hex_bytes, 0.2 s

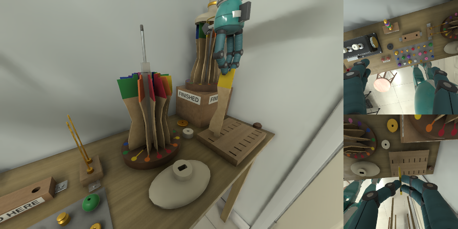R 158 33 355, 13 99 -8, 80 -6 59, 0, tips 0 -8 145, 12 7 146, -12 7 146. L -380 -74 24, 0 100 1, 95 0 33, 126, tips 0 75 145, 12 -74 147, -12 -74 147. Base. Head -19 27. Camera 1053, 0 45 89, 100 0 0

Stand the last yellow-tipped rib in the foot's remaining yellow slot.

7E381071F800800800FFF800800800800800800800800800800800800800800800000800800800800800800800800800800800800800800
